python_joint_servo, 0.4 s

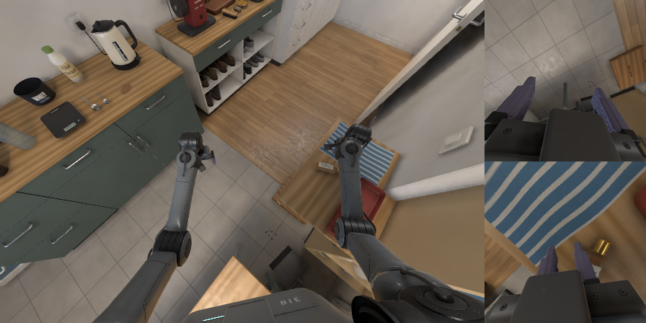R joints 14 19 15 83 26 -97 40, 473 -544 58, 2 -21 -98, -99 -10 0, 30. L joints 24 -5 -12 74 2 -99 12, 560 125 41, 0 0 -100, 0 -100 0, 94. Torso joints 598. Base. Camera 217 -10 787, 39 -7 -92, -18 -98 0
right.servo_j([0.236, 0.324, 0.259, 1.443, 0.449, -1.689, 0.699])
right.gripper.move(0.030)
left.servo_j([0.426, -0.094, -0.216, 1.283, 0.035, -1.719, 0.202])
left.gripper.move(0.094)
torso.move(0.598)
base.move(0.000, 0.000, 0.000)

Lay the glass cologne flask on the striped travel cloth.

right.servo_j([0.159, 0.402, 0.053, 1.568, 0.673, -1.864, 1.097])
right.gripper.move(0.072)
